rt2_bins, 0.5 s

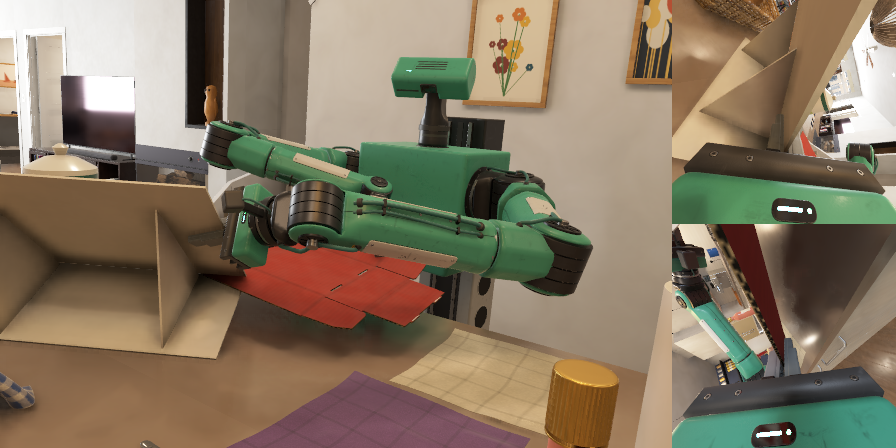R 397 138 1014, 64 65 -41, -38 -20 -90, 3. L 778 99 1089, 28 -91 -30, -47 -40 78, 3. Base. Camera 1220 814 1286, -70 -68 -20, -70 71 6

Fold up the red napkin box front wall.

0 128 128 128 128 128 128 254 128 128 128 128 128 128 255 128 128 128
